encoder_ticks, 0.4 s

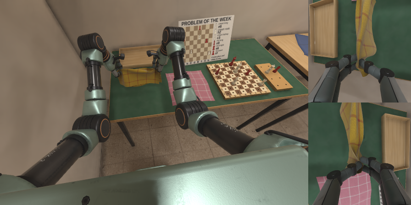R joints 43 -11 78 4 -101 5, 667 -103 180, 31 24 -92, 95 0 32, 0, tips 0 -3 143, 12 9 146, -12 11 145. L joints 42 -11 79 4 -101 5, 666 103 180, 32 -24 -92, -95 1 -33, 0, tips 0 6 143, 12 -8 145, -12 -8 146. Torso joints 702. Base. Head -9 57. Camera 123 -10 670, 53 -8 -84, -15 -99 0
2537,1924,2932,2092,895,2106,0,0,-3,143,12,9,146,-12,11,145,2529,1923,2943,2090,897,2101,0,0,6,143,12,-8,145,-12,-8,146,702,0,0,2048,1951,2699

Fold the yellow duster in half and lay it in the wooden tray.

2533,1926,2942,2101,902,2109,0,0,6,138,12,-2,142,-12,4,142,2527,1926,2952,2099,902,2102,0,0,-2,138,12,0,141,-12,1,142,702,0,0,2048,1951,2699
